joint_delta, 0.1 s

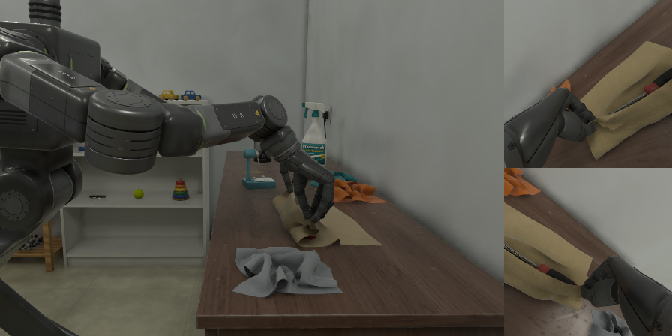R joints 70 37 -74 91 42 -70 57, 591 -168 863, 0 0 -100, 100 -1 0, 0, tips 14 39 125, 19 47 124, 3 50 126, -13 47 122, -28 49 110. L joints 58 18 -55 85 25 -82 49, 593 70 860, 0 0 -100, -100 1 0, 0, tips 15 -34 125, 21 -48 125, 5 -49 126, -13 -47 122, -27 -49 109. Torso joints 276. Base. Camera 429 -964 1108, 5 98 -18, 100 -4 1

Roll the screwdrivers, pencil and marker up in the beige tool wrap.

R503488501474499510489500t504530486i501486494m501491495r500500500l500500500 L509490502467502517487500t502475490i498514494m500508496l500500500 B500500500
